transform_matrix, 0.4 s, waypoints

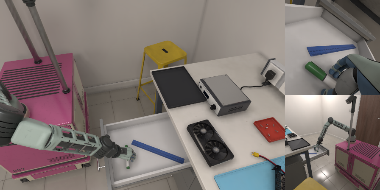R 588 528 13, -11 2 -99, 12 99 1, 34, tips 12 16 104, 18 63 106, 4 62 105, -11 63 102, -24 65 92. Camera 1069 494 972, -68 18 -71, 25 97 0
matrix: -0.987 0.115 -0.114 0.588 0.113 0.993 0.024 0.528 0.116 0.011 -0.993 0.013; gripper: 0.034; thumb: 0.012 0.016 0.104; index: 0.018 0.063 0.106; middle: 0.004 0.062 0.105; ring: -0.011 0.063 0.102; little: -0.024 0.065 0.092

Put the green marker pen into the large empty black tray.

matrix: -0.987 0.116 -0.114 0.588 0.114 0.993 0.023 0.528 0.116 0.009 -0.993 0.013; gripper: 0.022; thumb: 0.013 0.022 0.104; index: 0.018 0.052 0.106; middle: 0.004 0.056 0.105; ring: -0.011 0.055 0.102; little: -0.023 0.056 0.092
